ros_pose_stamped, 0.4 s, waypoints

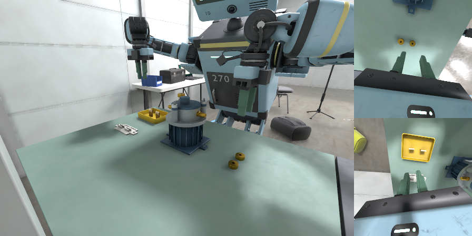R 429 -297 221, -1 0 -100, -30 95 0, 18. L 450 195 164, 1 -1 -100, -100 6 -1, 38. Base. Camera 915 335 311, -71 -61 -36, -65 76 -1
right_pose: {position: {x: 0.4289, y: -0.2973, z: 0.2208}, orientation: {x: 0.152, y: -0.988, z: 0.000, w: 0.004}}
right_gripper: {position: 0.0178}
left_pose: {position: {x: 0.4498, y: 0.1954, z: 0.1637}, orientation: {x: 0.685, y: -0.729, z: 0.007, w: 0.001}}
left_gripper: {position: 0.0375}
base: {forward: 0.0000, left: 0.0000, turn_left: 0.000}

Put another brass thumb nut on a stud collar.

right_pose: {position: {x: 0.4290, y: -0.2973, z: 0.2213}, orientation: {x: 0.156, y: -0.988, z: 0.003, w: 0.004}}
left_pose: {position: {x: 0.4504, y: 0.2024, z: 0.0787}, orientation: {x: 0.869, y: -0.495, z: 0.007, w: 0.002}}
base: {forward: -0.0004, left: 0.0006, turn_left: 0.000}
